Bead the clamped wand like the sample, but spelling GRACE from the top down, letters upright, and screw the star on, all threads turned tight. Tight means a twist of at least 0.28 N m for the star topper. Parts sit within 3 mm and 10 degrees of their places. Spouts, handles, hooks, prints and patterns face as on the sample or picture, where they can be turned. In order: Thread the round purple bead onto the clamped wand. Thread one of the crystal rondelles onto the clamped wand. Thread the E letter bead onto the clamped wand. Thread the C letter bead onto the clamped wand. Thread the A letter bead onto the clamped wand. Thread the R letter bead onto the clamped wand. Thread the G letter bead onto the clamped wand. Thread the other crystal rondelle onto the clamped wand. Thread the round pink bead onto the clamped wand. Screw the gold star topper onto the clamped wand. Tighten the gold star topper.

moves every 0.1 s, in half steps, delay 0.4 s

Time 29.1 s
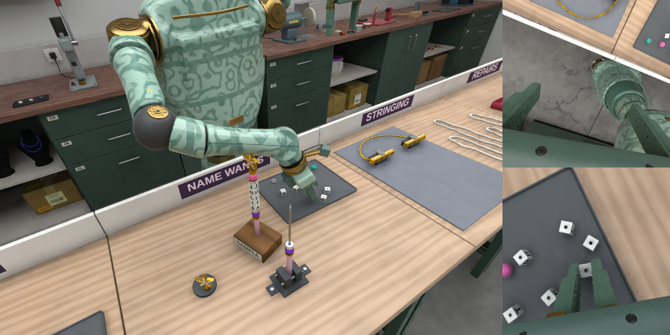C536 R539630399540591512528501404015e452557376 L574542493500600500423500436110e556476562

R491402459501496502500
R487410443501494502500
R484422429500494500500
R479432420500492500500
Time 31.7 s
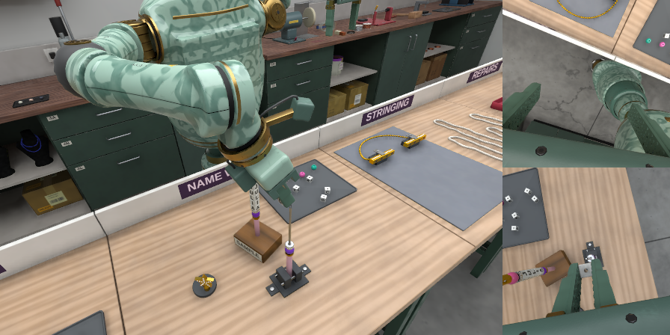C536 R514577336536591522550501413015e436526366 L574542493500600500423500436110e556476562

R500522500
R500530500
R500546500
R500560500
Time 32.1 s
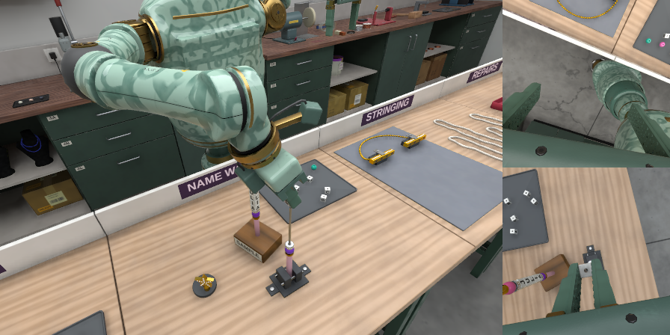C536 R516579337536591521550501413015e437527366 L574542493500600500423500436110e556476562

R498568501
R498568501
R500560500
R500548500
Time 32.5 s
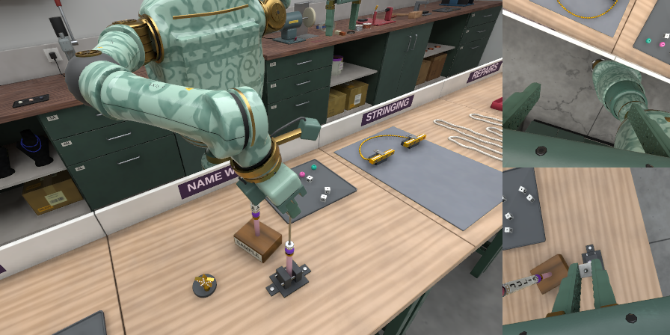C536 R516588337536591522550501413015e438533366 L574542493500600500423500436110e556476562

R498530501
R498516501
R500506500
R500502500501498502514
